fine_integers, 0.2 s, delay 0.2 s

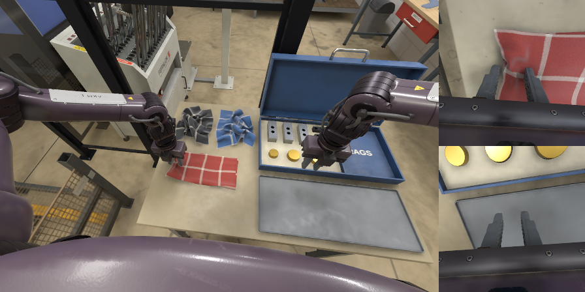R 435 -247 132, 0 0 -100, -6 -100 0, 26. L 458 224 14, 0 -3 -100, -6 -100 3, 36. Base. Head 7 56. Camera 127 8 647, 56 7 -83, 12 -99 0
43535,-24661,13234,-31382,911,9,2561,45814,22425,1392,31112,-877,-43,3622,0,0,0,1205,9692

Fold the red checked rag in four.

43475,-24706,13196,-31383,909,11,2561,45802,22488,1072,31113,-884,-38,3623,-3,14,5,1201,9693
